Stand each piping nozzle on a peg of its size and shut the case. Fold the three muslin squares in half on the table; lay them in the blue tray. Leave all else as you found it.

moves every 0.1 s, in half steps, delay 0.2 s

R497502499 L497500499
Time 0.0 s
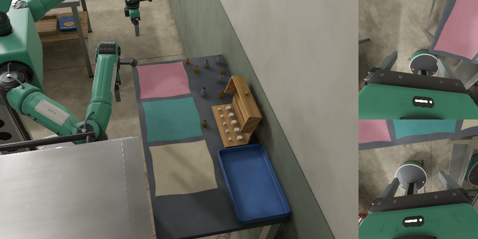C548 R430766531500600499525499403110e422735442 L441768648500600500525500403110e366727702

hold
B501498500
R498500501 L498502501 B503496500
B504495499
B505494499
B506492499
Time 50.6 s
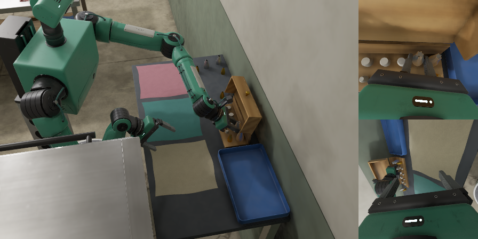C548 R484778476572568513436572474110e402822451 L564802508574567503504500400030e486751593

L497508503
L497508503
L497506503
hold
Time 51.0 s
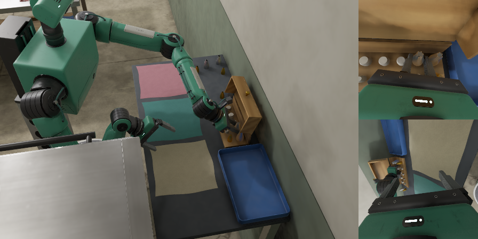C548 R484778476572568513436572474110e402822451 L564804508574567503504500400030e486751593

hold
L497502503500500500510
L497500503500500500505
hold
hold
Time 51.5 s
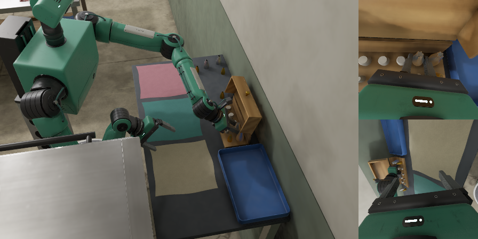C548 R484778476572568513436572474110e402822451 L564804508574567503504500400040e486752594

hold
hold
L492496501
L487488500e499496484
L482474502
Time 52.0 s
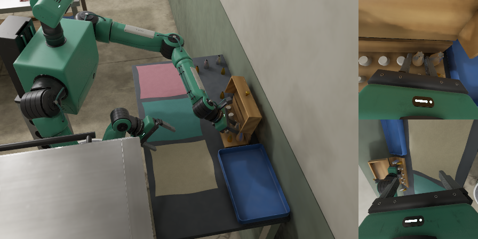C548 R485778476572569513436572474110e402822451 L563803508574567503504500400035e486752594

L473462502
L459454505
L449450510500500500505
L443462533e503490535
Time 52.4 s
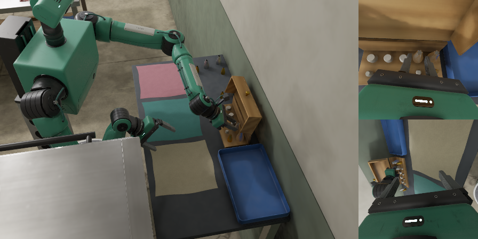C548 R484778476572568513436572474110e402822451 L556794509574567503504500400037e487747597

L441482559e502492558
L453498582501502502500
L467504593501504502500
L474504596501504502500
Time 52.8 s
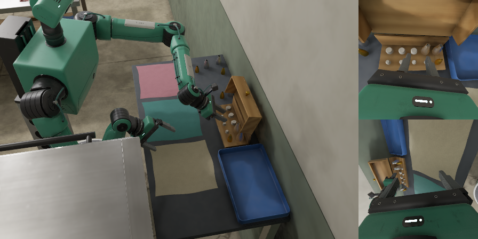C548 R484778476572568513436572474110e402822451 L546790520575567502503500400040e488744611

L474504596500504500500e483504590
L474504596500504500500e478500589
L476506596501504502500e473502586
L486508595501504502500e469504581
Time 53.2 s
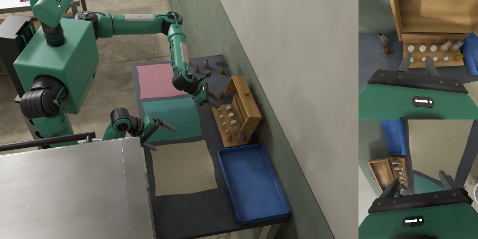C548 R484778476572568513436572474110e402822451 L541790541575566499499500400040e483744634

L502512592e468504576
L525524578500502500500e473512553
L542534560e483518526
L541546535e496522501
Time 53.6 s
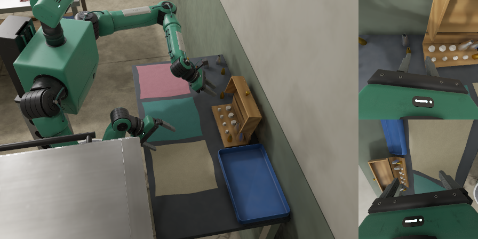C548 R484778476572568513436572474110e402822451 L544794562574567497496500400040e476744652

L530552514e505526484
L520546504e509526476
L513536500e509522476
L506526500
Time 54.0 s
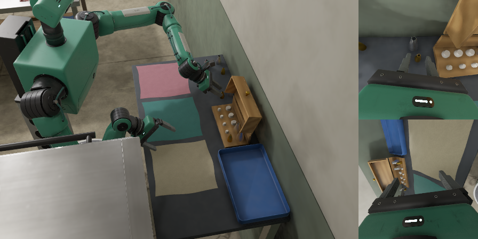C548 R485778476572569513436572474110e402822451 L550803565574567497497500400040e474748653

L504516499
hold
L497502499
hold
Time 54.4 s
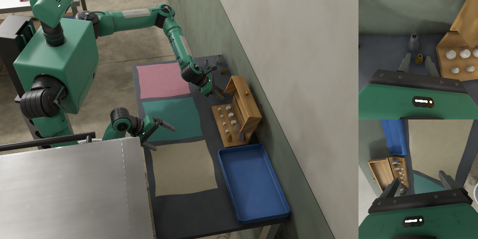C548 R485778476572569513436572474110e402822451 L552807565574567497497500400040e475750652

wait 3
L497500499
hold
L497500499
hold
hold
L499500498500500500496
L501500497
L499500498500500500496
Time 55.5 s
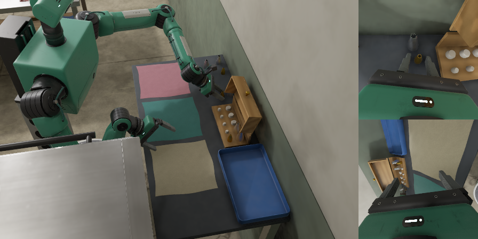C548 R485778476572569513436572474110e402822451 L552807565574567497497500400036e475750651

hold
L498502501500500500496
L498502501
L496500499500500500496
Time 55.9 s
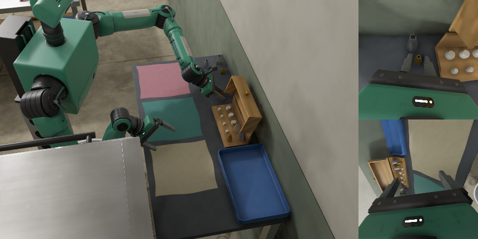C548 R485778476572569513436572474110e402822451 L552807564574567497497500400028e475750651

L496500499
L498500501500500500496
hold
L498500501500500500496
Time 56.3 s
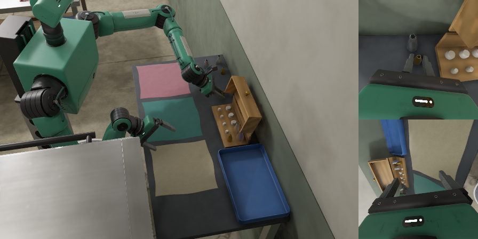C548 R485778476572569513436572474110e402822451 L552807564574567497497500400022e475750651

hold
L496502499500500500496
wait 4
L494494500
L491486499
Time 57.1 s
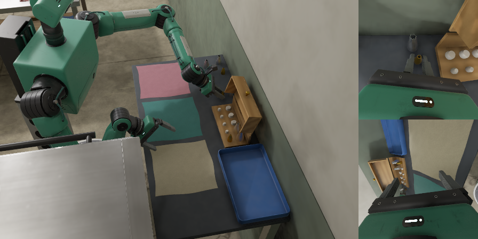C548 R485778476572569513436572474110e402822451 L552807564574567497497500400021e475750651

L485474500
L479464499
L468458485502498499500
L458460467502496499500e519488469
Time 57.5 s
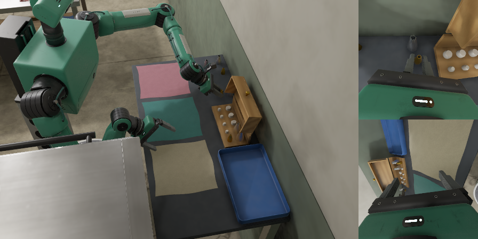C548 R485778476572569513436572474110e402822451 L549802564574567497496500400021e474748653

L453474444500496500500e526494452
L455488426500496500500e532506431
L472496414500496500500e536512411
L492498410500496500500e535512400
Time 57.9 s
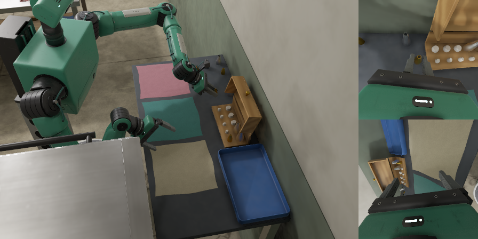C548 R484778476572569513436572474110e402822451 L540796553574567499499500400021e479746645

L509500409e530512398
L517500410499498498500e524514398
L520500412499498498500e519514395
L520500412e513512397
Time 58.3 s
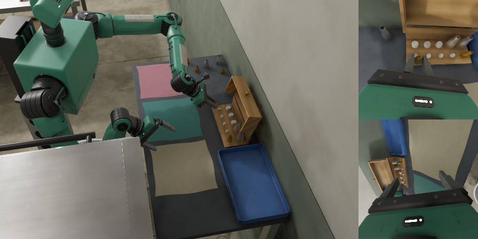C548 R485778476572569513436572474110e402822451 L542796533574567501502500400021e485747625

L521500415e508510401
L519500422500498500500e503510405
L518502431e498512410
L516504445499500498500e496508428
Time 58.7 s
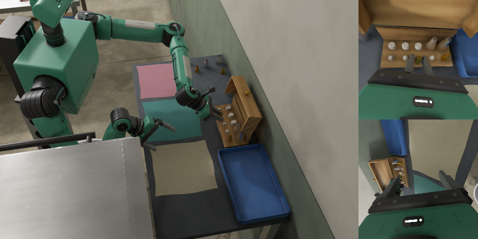C548 R484778476572569513436572474110e402822451 L547796512574567503504500400021e487748605

L517510467e494514449
L519518488e494518468
L515518500e496518474
L507512502
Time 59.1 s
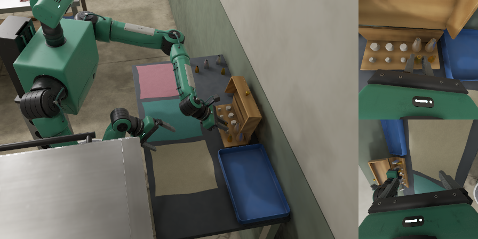C548 R484778476572568513436572474110e402822451 L551798506574567503504500400021e487749595

L501506502
L499502503
hold
hold
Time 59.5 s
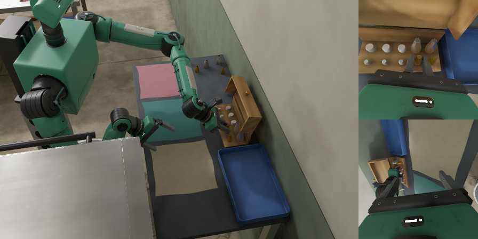C548 R484778476572568513436572474110e402822451 L553800506574567503504500400021e487750595

hold
hold
hold
L497500503
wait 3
L497502503
L495506504
L495508504
L496510501
L496510501
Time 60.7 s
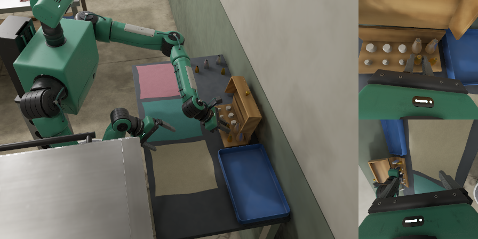C548 R484778476572568513436572474110e402822451 L552801506574567503504500400021e487750595

L496510501
L497508503
L497508503
L497506503
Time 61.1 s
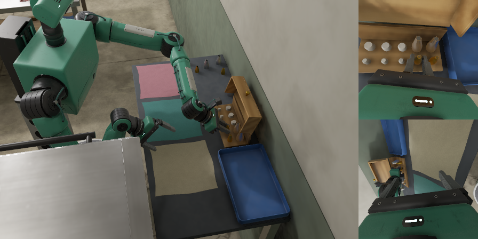C548 R484778476572568513436572474110e402822451 L552803506575567503504500400021e486751595

L496506501
hold
hold
hold
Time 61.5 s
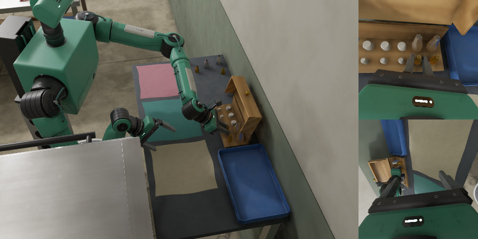C548 R484778476572568513436572474110e402822451 L552804506574567503504500400021e486752595

L497500503500500500510
L497500503500500500508
hold
hold
hold
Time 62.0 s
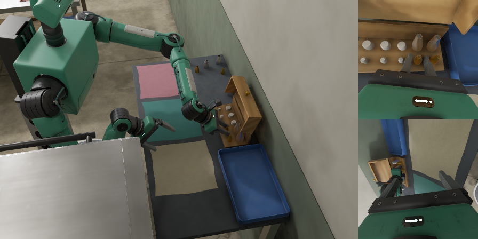C548 R484778476572568513436572474110e402822451 L552804506574567503504500400029e486752595

hold
L494494500
L487486500
L479474500
L472464503
L464452514e504480511
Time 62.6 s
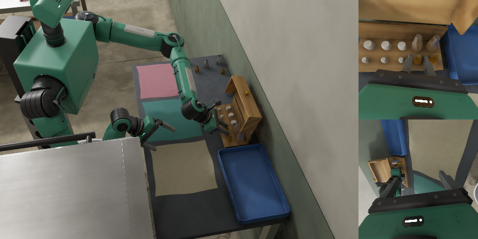C548 R485778476572569513436572474110e402822451 L551802506574567503504500400029e487751596

L460450527500502500505e505474530
L466468557501506502500
L477488585501510502508
L486498599500512500500
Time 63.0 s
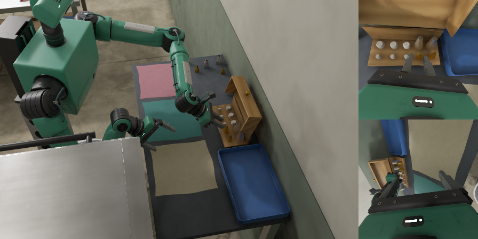C548 R484778476572568513436572474110e402822451 L543792510575567501502500400035e488745605

L486502601500510500504e486502601
L486504599501510502500e480498601
L485502597501512502504e474496601
L485502597500512500500
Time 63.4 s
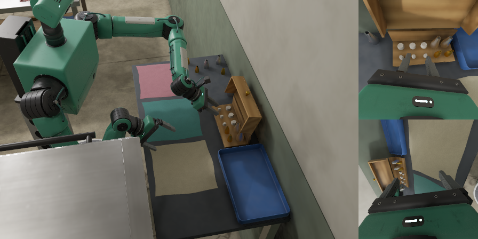C548 R485778476572568513436572474110e402822451 L540791531574567495494500400041e485744629

L487502597500510500504
L493504597501512502500
L504504591501512502500e455494584
L533508576500510500500e468494552
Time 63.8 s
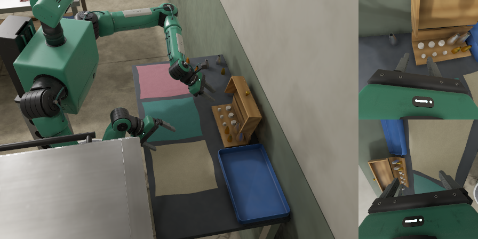C548 R484778476572568513436572474110e402822451 L538791553573567489485500401049e475744653

L563512558500508500500e485498524
L577520538500508500500e501504497
L578526526500506500500e512514479
L558538511e519520469
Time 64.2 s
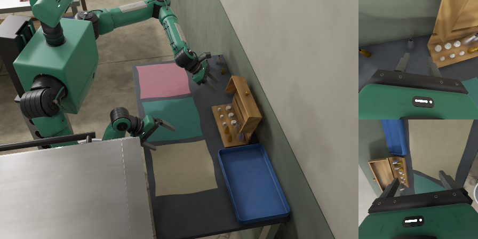C548 R484778476572568513436572474110e402822451 L548793568572567483477500403049e469742663

L538548500e523526461
L523548495e520528464
L513540494
L505528496
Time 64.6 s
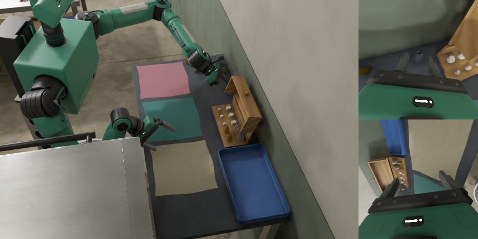C548 R485778476572569513436572474110e402822451 L561803570572567481475500403049e471746659

L501516497
L499508498
hold
hold
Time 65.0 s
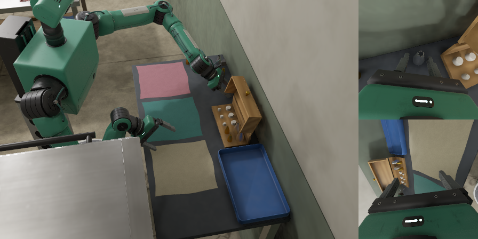C548 R485778476572569513436572474110e402822451 L562807569572567482475500403049e472748657

hold
hold
hold
L497500499
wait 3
L497500497500502500496
L498500494
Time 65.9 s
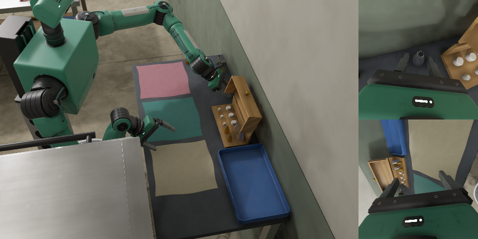C548 R485778476572569513436572474110e402822451 L562807569572567481475500403047e472748657

L497502497500500500496
hold
L496500499500500500496
hold
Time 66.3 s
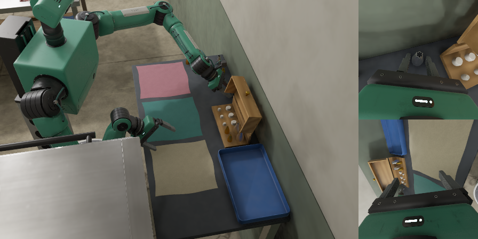C548 R485778476572569513436572474110e402822451 L562807569572567481475500403037e472748657

L498500501502500499496
hold
L497502499500500500496
hold
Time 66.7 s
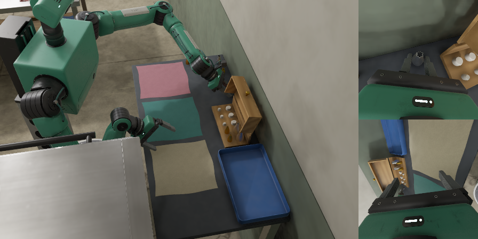C548 R485778476572569513436572474110e402822451 L563807569572567481475500403031e472748657

L496500499500500500496
hold
L497500499500500500496
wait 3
L494494502
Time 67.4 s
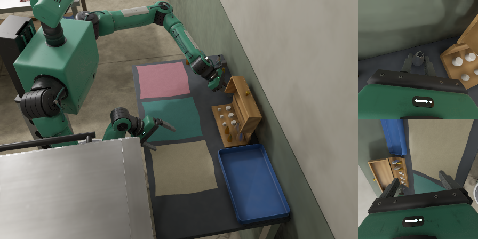C548 R485778476572569513436572474110e402822451 L563807568572567481475500403031e472748657

L490486501
L484474503
L476464504
L458460499500498500500e501484502
L441460494500494500500e501486502
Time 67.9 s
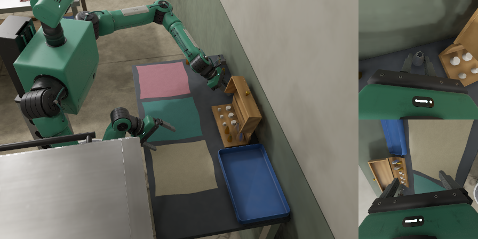C548 R485778476572569513436572474110e402822451 L560803569572567481475500403031e471746659

L424472485500492500500e503496497
L416488473500490500500e508510487
L426494454500488500500e524512463
L448496435500486500500
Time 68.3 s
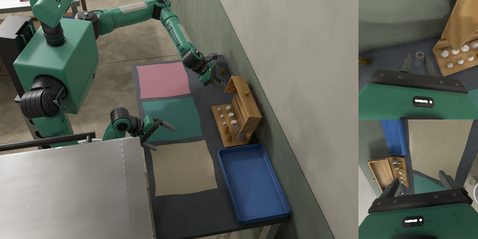C548 R484778476572569513436572474110e402822451 L547795567573567484479500402031e470744662

L480500418502486499500
L509500409502488499500
L521500407500488500500e549512384
L523500409499488498500e540510384
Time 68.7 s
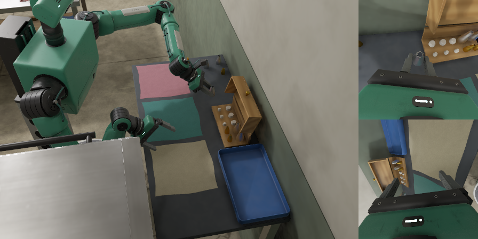C548 R485778476572569513436572474110e402822451 L539794552574567492489500401031e479747645

L522498411499488498500e532510385
L522500413499488498500e525510387
L531500421499490498500
L539502433500492500500
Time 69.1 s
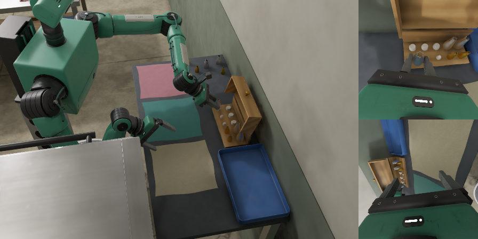C548 R484778476572569513436572474110e402822451 L545795530574567500500500400031e486747622

L547504458500494500500
L551510483
L544516499
L530522503e497512478
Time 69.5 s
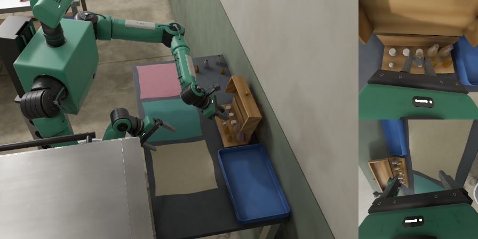C548 R484778476572568513436572474110e402822451 L556796519574567504505501400031e487749607

L518518505
L509510503
L503506503
hold
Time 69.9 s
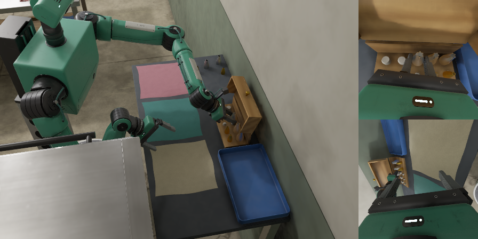C548 R484778476572569513436572474110e402822451 L561800519574567503504500400031e487749606

hold
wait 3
L497500503
hold
hold
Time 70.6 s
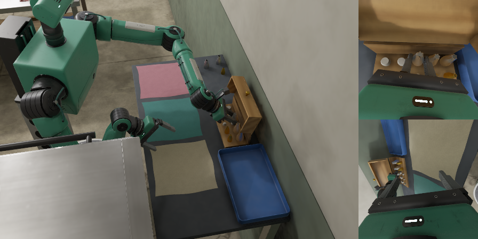C548 R484778476572569513436572474110e402822451 L561800520574567503504500400031e487750606

hold
L498502501
L498506501
L498508501
L498510501
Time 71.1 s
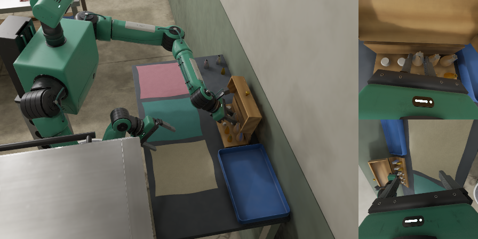C548 R484778476572568513436572474110e402822451 L562800520574567503504500400031e487750606

L498510501
L496510501
L496508501
L496506501
